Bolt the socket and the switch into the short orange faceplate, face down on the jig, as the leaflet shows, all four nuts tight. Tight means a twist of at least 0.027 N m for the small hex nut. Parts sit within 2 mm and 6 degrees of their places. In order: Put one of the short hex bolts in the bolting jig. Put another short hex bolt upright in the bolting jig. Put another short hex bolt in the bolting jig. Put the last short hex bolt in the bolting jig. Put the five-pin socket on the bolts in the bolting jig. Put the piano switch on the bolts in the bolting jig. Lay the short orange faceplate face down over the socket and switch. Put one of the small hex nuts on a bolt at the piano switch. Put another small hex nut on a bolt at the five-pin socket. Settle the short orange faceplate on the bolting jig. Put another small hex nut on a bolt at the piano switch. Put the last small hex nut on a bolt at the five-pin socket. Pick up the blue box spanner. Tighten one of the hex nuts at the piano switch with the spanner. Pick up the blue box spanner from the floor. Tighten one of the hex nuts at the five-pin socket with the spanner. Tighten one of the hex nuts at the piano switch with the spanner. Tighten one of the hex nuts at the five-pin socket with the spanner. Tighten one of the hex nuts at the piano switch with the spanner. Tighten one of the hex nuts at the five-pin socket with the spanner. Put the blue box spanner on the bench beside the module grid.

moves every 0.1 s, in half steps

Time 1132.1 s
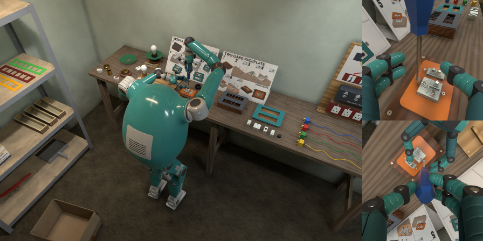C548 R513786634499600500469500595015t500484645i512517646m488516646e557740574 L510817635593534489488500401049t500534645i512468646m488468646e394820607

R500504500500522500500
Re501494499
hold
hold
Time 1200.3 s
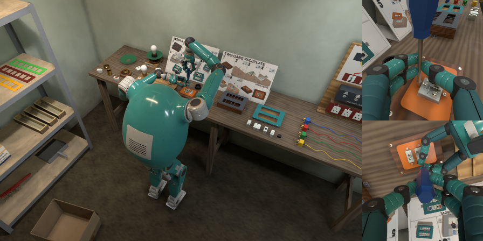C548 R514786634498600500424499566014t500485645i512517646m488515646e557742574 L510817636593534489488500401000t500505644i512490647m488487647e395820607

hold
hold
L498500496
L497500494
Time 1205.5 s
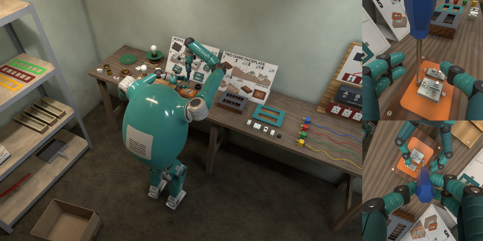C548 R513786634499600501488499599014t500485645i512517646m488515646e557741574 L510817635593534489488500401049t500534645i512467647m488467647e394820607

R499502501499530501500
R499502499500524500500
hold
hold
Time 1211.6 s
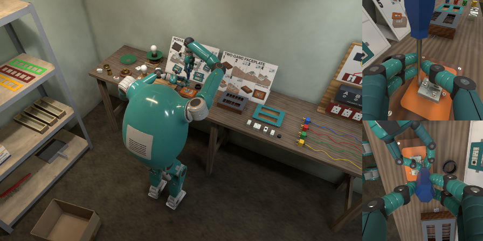C548 R513786634499600501552500586014t500485645i512517646m488515646e557740574 L510817635593534489488500401003t500506645i512487647m488485647e394820607

Lt500496498i500507498m500507498
hold
hold
L498500496
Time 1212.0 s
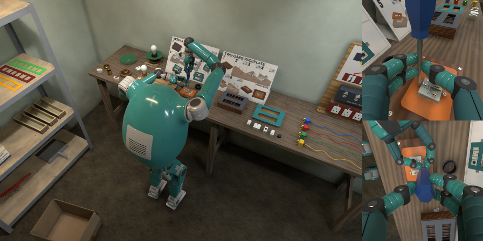C548 R513786634499600501552500586014t500485645i512517646m488515646e557740574 L510817636593534489488500401001t500506644i512489647m488487647e395820607

L498500493
hold
Lt500497499
hold
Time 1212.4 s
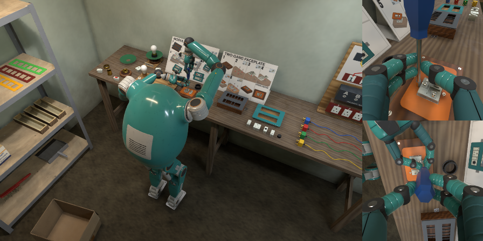C548 R513786634499600501552500586014t500485645i512517646m488514646e557740574 L510817635593534489489500401001t500505644i512488647m488486647e394820607

hold
hold
Lt500498499
hold
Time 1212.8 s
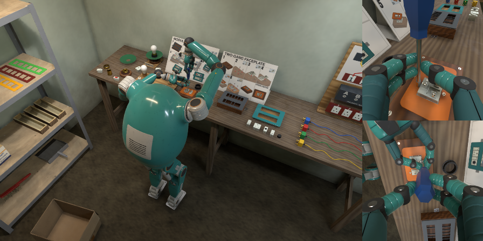C548 R513786634499600501552500586014t500485645i512517646m488514646e557740574 L510817635593534489489500401001t500505644i512488647m488486647e394820607

hold
hold
Rt500511496i500486494m500496499
Lm500507497
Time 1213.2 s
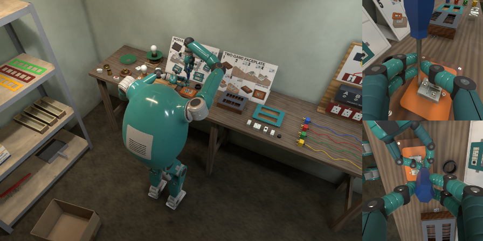C548 R513786634499600501552500586014t500484645i512517646m488514646e557740574 L510817635593534489489500401001t500505644i512488647m488486647e394820607

hold
R500502500500508500500
R500502500500532500500
R499502501500548500500 Li500507497
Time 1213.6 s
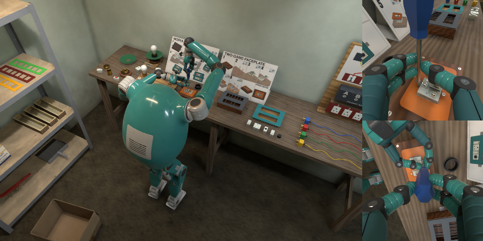C548 R513786634499600501560500580014t500484645i512517646m488514646e557740574 L510817635593534489489500401001t500505644i512488647m488486647e394820607

R499502501500534500500
R500502500
hold
hold
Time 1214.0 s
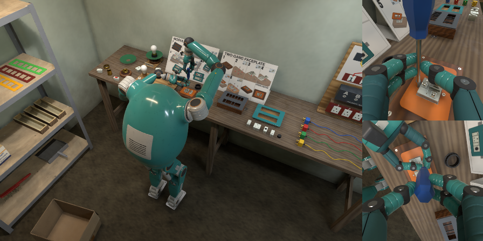C548 R513786634499600501572500570014t500484645i512516646m488514646e557740574 L510817635593534489489500401001t500505644i512488647m488485647e394820607

R500502500500530500500 Lm500508497
R499502501499554501500
R500502503500540500500
hold
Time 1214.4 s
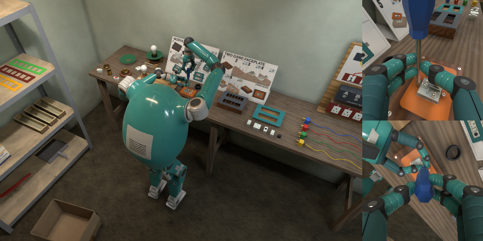C548 R512786634500600500587500549014t500484645i512516646m488514646e556740575 L510817635593534489489500401001t500505644i512488647m488485647e394820607

R500502500500504500500
Lt500499500
hold
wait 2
R501502501500530500500e500490497
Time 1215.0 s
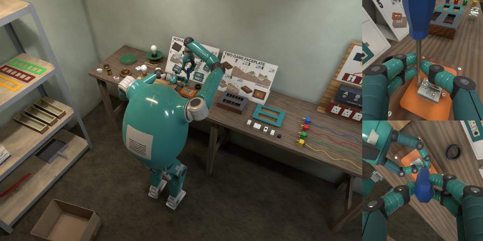C548 R512786634499600500587501549014t500484645i512516646m488514646e556740575 L510817635593534489489500401001t500505644i512488647m488485647e394820607

R501502501500554500500
R501502501500540500500
hold
hold
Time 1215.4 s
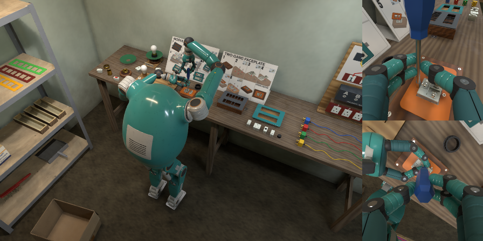C548 R512786634499600500597501525014t500484645i512516646m488514646e556739574 L511817635593534489488500401001t500505644i512489647m488485647e395820606

hold
hold
Ri500488496
hold
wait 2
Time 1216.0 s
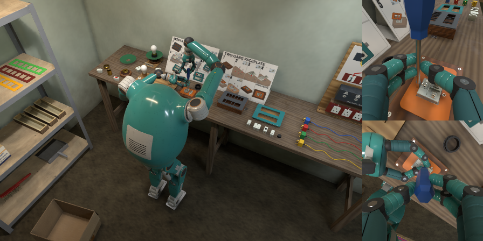C548 R512786634499600500597501525014t500484645i512517646m488514646e556739574 L511817635593534489488500401001t500505644i512489647m488485647e395820606

hold
hold
hold
hold
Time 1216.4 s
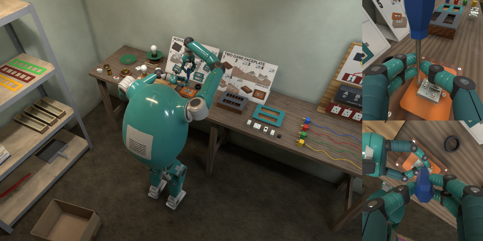C548 R512786635499600500597501525014t500484645i512517646m488514646e556739574 L511817635593534489488500401001t500505644i512489647m488485647e395820606

hold
hold
hold
R501502501500530500500
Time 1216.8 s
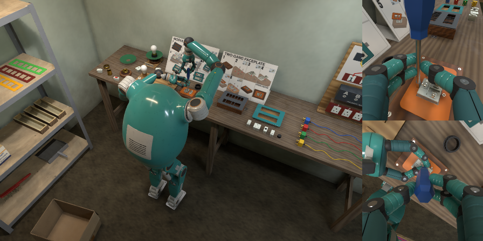C548 R512786635499600500597501525014t500484645i512517646m488514646e556739574 L511817635593534489488500401001t500505644i512489647m488485647e395820606

R501502501500554500500 Lm500509497
R499502501500540500500 Li500507497
R500502500
hold
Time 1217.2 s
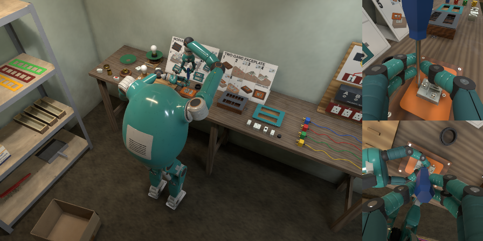C548 R512786635499600500600501499014t500484645i512517646m488514646e556739574 L511817635593534489488500401001t500505644i512489647m488485647e395820606

hold
R501502501 L496500493
hold
L496500493
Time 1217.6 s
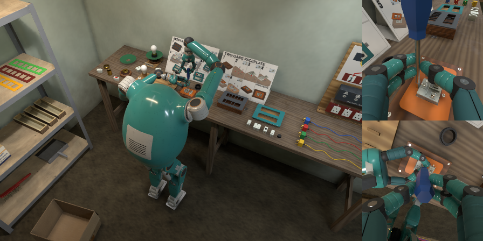C548 R512786635499600500600501499014t500484645i512517646m488514646e556739574 L511817635593534489489500401001t500504644i512488647m488485647e395820606

hold
hold
L496500493
Lm500509497
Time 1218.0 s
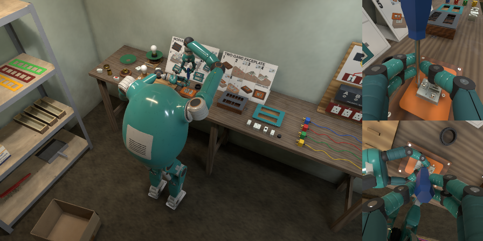C548 R512786635499600500600501499014t500484645i512517646m488514646e556739574 L511817635593534489489500401001t500504644i512488647m488484647e395820606

Lt500498498i500506498m500508497
hold
Lt500498499
Lt500499500m500509497
R500502500500514500500 Li500507497
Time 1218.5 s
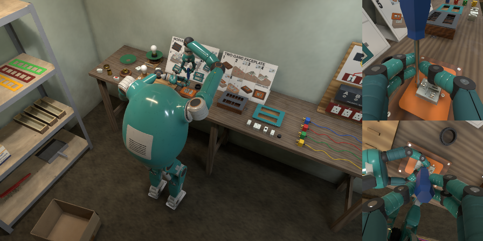C548 R512786635499600500600501499014t500484645i512517646m488514646e556739574 L511817635593534489489500401001t500503643i512487647m488484648e394820606

R501502501500534500500
R501502501500536500500
R500502500500520500500 Lm500510497
R500502500 Li500508497
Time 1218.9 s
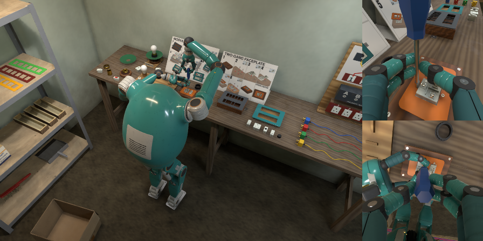C548 R512786635499600500598501478014t500484645i512517646m488514646e556739575 L511817635593534489489500401001t500503643i512487647m488483648e394820606

hold
hold
R501502501500522500500
R501502501500542500500
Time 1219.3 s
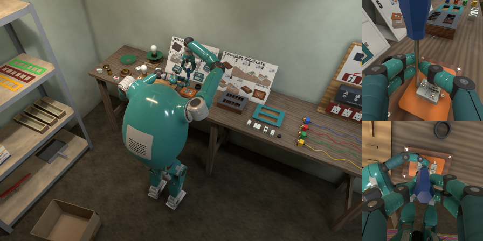C548 R512786635499600500595501468014t500484645i512516646m488514646e555739575 L511817635593534489489500401001t500503643i512487647m488483648e394820606

R501502501500532500500
Lt500501500
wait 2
Lt500498499i500507497m500509497
R501502501500502500500
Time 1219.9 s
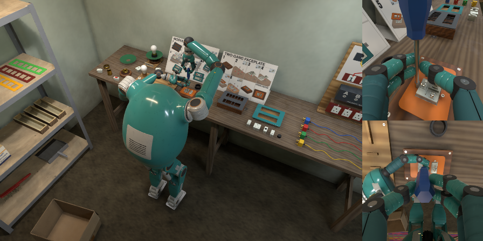C548 R512786635499600500591501459015t500484645i512516646m488515646e555739575 L511817635593534489489500401001t500503643i512488647m488483648e395820606

R501502501500510500500
R501502501500520500500 Lt500499500
R503502500500518500500
R503502500500510500500
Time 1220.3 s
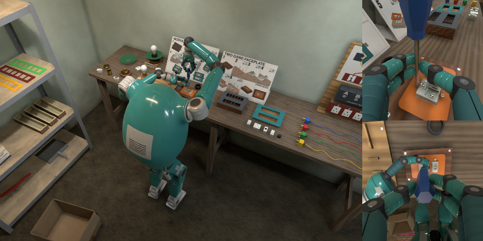C548 R512786635499600500587501451015t500484646i512516646m488516646e555739575 L511817635593534489488500401000t500503643i512488647m488483648e395820606

hold
hold
hold
hold
L497500500i500504498m500506498
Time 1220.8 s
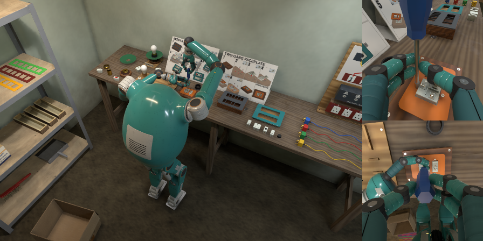C548 R512786635499600500586501450015t500484646i512516646m488515646e555739575 L511817635593534489488500401000t500503643i512488647m488483648e395820606

L496500504t500499500i500501500m500501500
Rt500513495i500489496m500494498 L496500504t500501500i500499500m500499500
Lt500503500i500497500m500497500
Lt500504500i500496500m500496500
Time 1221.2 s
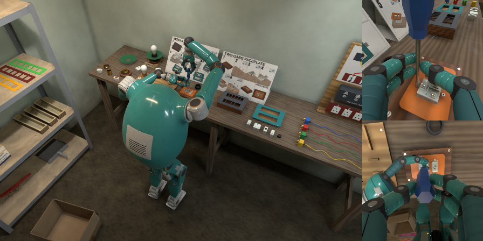C548 R512786635499600500586501450015t500484646i512517646m488515646e555739575 L510817635593534489488500401004t500505644i512485648m488482648e395820607

Lt500510500i500494499m500494499
Lt500519501i500487499m500488499
Lt500525502i500481499m500483499
Lt500520501i500486499m500488499
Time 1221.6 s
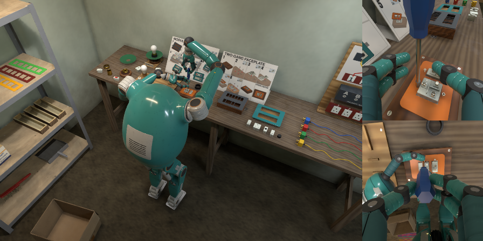C548 R513786635499600500586501450015t500484646i512517646m488515646e556739575 L510817635593534489488500401039t500526645i512471647m488468647e394820607

Li500492500m500495500
Lt500505500i500498500
R500502500500504500500 Lm500501500
R500502500500510500500
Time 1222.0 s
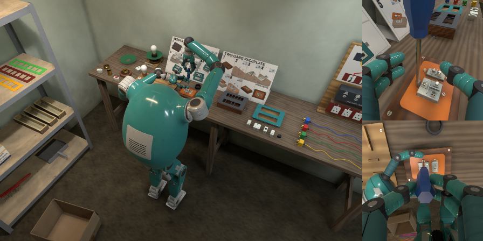C548 R512786635499600500585501448015t500484646i512517646m488515646e556739575 L510817635593534489488500401050t500534645i512467647m488466647e394820607

R500502500500512500500e500494500
R500502500500508500500
hold
hold
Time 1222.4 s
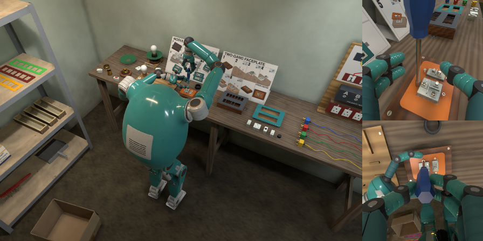C548 R512786635499600500583501444015t500484646i512517646m488515646e556738574 L510817635593534489488500401050t500534645i512467647m488467647e394820607

R500502500500492500500
R500502500500486500500
R500502500500490500500
hold
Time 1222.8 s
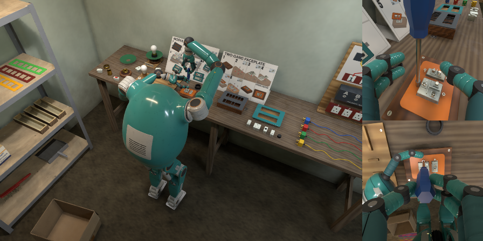C548 R513786635499600500586501449015t500484646i512517646m488515646e556738574 L510817635593534489488500401050t500534645i512467647m488467647e394820607

hold
R499496501500498500500
R499490501500496500500
R500482500500496500500
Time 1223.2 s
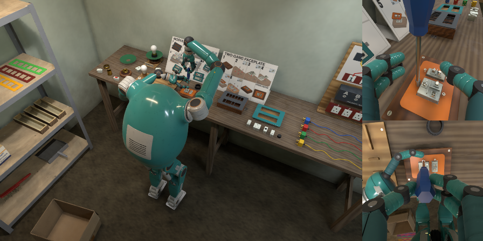C548 R512785635499600500587501451015t500484646i512517646m488515646e555738575 L510817635593534489488500401050t500534645i512467647m488467647e394820607

R500476500500494500500 L500500500
R500474500500474500500
R500478497500448500500
R503488497501422499500
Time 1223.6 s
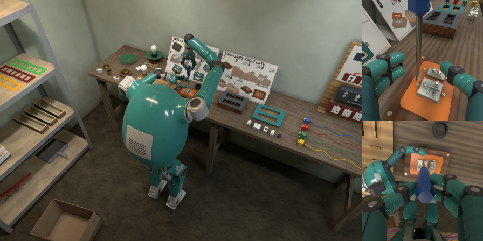C548 R512780635499600500597501477015t500484646i512517646m488515646e555736574 L510817635593534489488500401050t500534645i512467647m488467647e394820607

R503496497501402499500e504500498
R504500496500392497500 L504500498
R504500496500390497500 L504500498
R507500496500390500500 L504500498
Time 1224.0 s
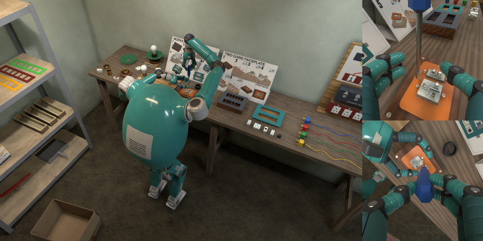C548 R513780634500600500584500554015t500484646i512517646m488515646e556737574 L511817635593534489488500401050t500534645i512467647m488467647e395820607

R507500496500390500500e510502496 L506500497
R507500496501390499500e510500496 L507500496
R508500494501388499500e510504496 L507500496
R510500496501390499500e510506496 L506500497
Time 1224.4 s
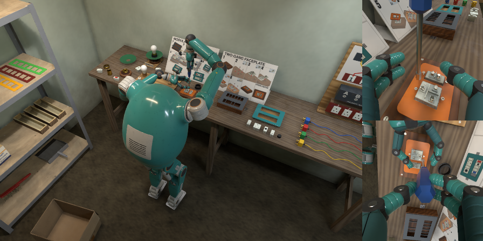C548 R515780633499600501527500596015t500484646i512517646m488515646e558738573 L512817634593534489488500401050t500534645i512467647m488467647e396821607

R511498497501390499500e508504497 L507500496
R511502497500390497500e508508497 L508502494
R510500496500390497500e507506498 L508500494
R508498497500390500500e506504497 L507498496
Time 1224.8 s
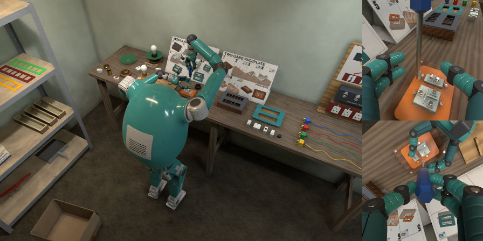C548 R517780632499600501439499579015t500484646i512517646m488515646e560739573 L514817633593534489488500401050t500534645i512467647m488467647e397821607

R510500498500390500500e507506498 L507502496
R510498498501390499500e506504497 L508500497
R508500497501390499500e506504500 L508502494
R507496498501388499500e506484494 L508496497
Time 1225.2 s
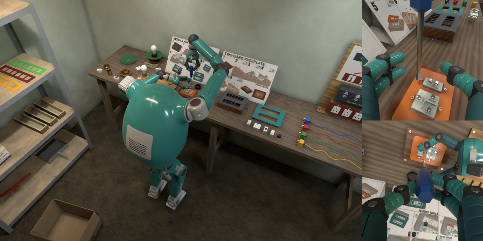C548 R519780632498600501402498519015t500484646i512517646m488515646e561740572 L516817633593534489488500401050t500534645i512467647m488467647e398821607

R507504498500388497500 L507504496
R504496498501390499500e501492496 L507498496
R504500498501390499500 L507500496
R504500498501390499500 L506500497
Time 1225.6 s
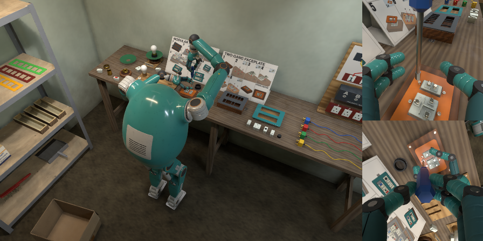C548 R520780631498600500427499432015t500484646i512517646m488515646e562738571 L517817632593534489488500401050t500534645i512467647m488467647e400821607

R501502499500390497500 L506502497
R500498500501390499500 L504500498
R500498497500390500500e501500499 L503498497
R500500497501390499500 L503500497
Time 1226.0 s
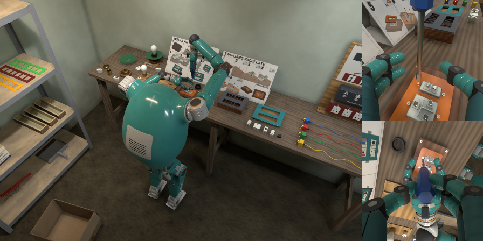C548 R521780631498600500500500400015t500484646i512517646m488515646e562740571 L518817631593534489488500401050t500534645i512467647m488467647e400822607

R499500499501398499500
R499502499500436500500
hold
hold
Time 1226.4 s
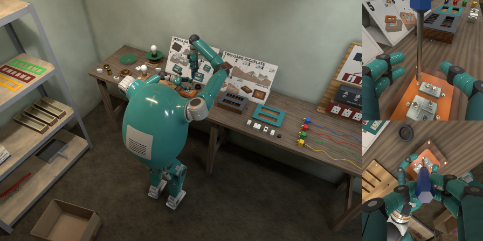C548 R520780631498600499538500408015t500484646i512517646m488515646e562741571 L518817631593534489488500401050t500534645i512467647m488467647e401822607

R500498500501500499500
hold
R500500500500500500500
hold
